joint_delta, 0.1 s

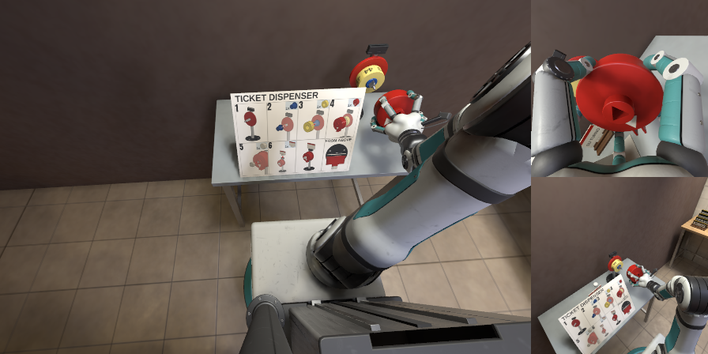R joints 49 9 142 -47 -54 -143, 511 -295 176, 95 -20 -25, -18 31 -93, 112, tips 0 -64 147, 62 -20 147, 37 52 146, -37 51 146, -60 -20 146. Torso joints 565. Base. Camera 5 182 692, 47 -3 -88, -6 -100 0

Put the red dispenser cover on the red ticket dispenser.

R509558473459367385485t500524498i462518492m476466492r525467491l538515491
